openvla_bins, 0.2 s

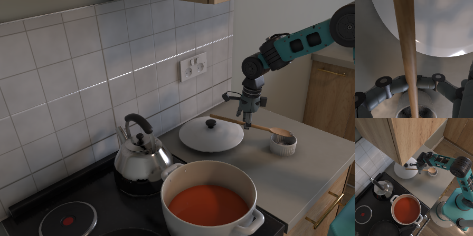R 236 27 1113, -5 84 53, 8 -53 84, 5, tips 0 -12 107, 19 73 119, 0 7 109, -19 65 122. Camera 693, -5 -86 -50

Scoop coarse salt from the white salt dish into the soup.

127 126 126 127 129 126 0 128 128 128 128 128 128 128 128 128 128 128 128
